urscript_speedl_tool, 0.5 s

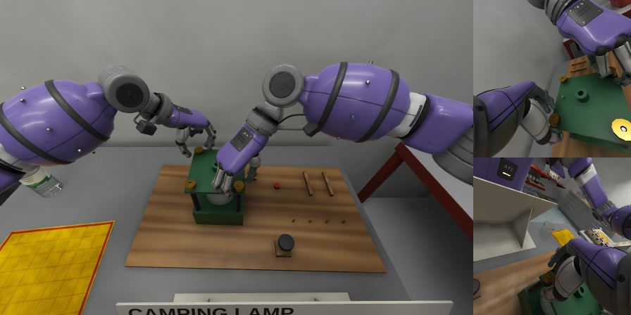R 5 351 243, -1 100 0, -82 -1 -57, 42, tips 15 18 125, 24 75 126, 6 75 125, -10 40 66. L -103 350 359, 0 100 0, -82 0 -57, 42, tips 15 -18 124, 24 -75 125, 7 -76 126, -10 -40 66. Base. Head 0 47. Camera 1288, 0 73 68, 100 0 0

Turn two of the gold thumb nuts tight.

speedl(in_tool([0.009, 0.033, 0.000, 0.00, 0.00, 0.00]), a=5) # right
rq_move(142) # right
set_thumb([0.000, 0.000, 0.000]) # right
set_index([0.000, 0.000, 0.000]) # right
set_middle([0.000, 0.000, 0.000]) # right
set_ring([0.000, 0.000, 0.000]) # right
speedl(in_tool([-0.010, -0.033, 0.000, 0.00, 0.00, 0.00]), a=5) # left
rq_move(143) # left
set_thumb([0.000, 0.000, 0.000]) # left
set_index([0.000, 0.000, 0.000]) # left
set_middle([0.000, 0.000, 0.000]) # left
set_ring([0.000, 0.000, 0.000]) # left
set_base([0.000, 0.000, 0.000])
set_head([0.00, 0.00])
